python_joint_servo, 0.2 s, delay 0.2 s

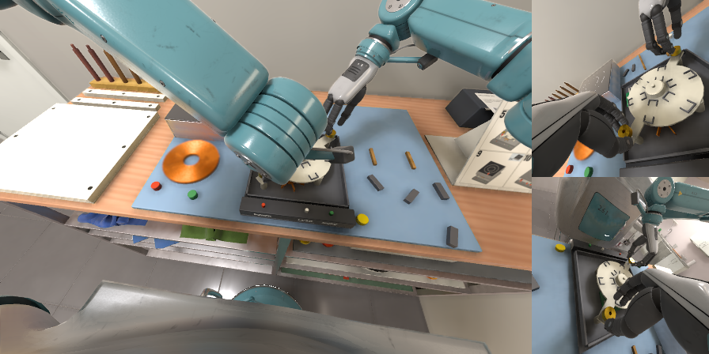R joints 109 19 -97 52 136 -96 -95, 547 -112 103, 0 0 -100, -66 75 0, 35, tips 15 22 125, 24 72 125, 6 72 125. L joints 135 9 -108 129 85 -88 139, 391 43 88, 0 0 -100, -92 -39 0, 18, tips 15 -31 124, 24 -64 125, 6 -63 125. Torso joints 237. Base. Camera 169 9 390, 57 7 -82, 13 -99 0
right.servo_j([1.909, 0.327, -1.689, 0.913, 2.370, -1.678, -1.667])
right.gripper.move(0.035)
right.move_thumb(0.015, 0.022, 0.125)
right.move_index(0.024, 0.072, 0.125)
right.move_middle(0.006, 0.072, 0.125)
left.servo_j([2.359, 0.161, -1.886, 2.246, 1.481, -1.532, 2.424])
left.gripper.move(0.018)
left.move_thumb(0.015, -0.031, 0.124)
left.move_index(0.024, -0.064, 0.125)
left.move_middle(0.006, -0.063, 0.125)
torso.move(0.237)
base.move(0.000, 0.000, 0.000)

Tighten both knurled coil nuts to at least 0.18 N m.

right.gripper.move(0.034)
right.move_thumb(0.015, 0.021, 0.124)
right.move_middle(0.006, 0.071, 0.125)
left.servo_j([2.342, 0.151, -1.902, 2.250, 1.459, -1.527, 2.443])
left.gripper.move(0.003)
left.move_thumb(0.017, -0.043, 0.121)
left.move_index(0.023, -0.057, 0.123)
left.move_middle(0.007, -0.058, 0.123)
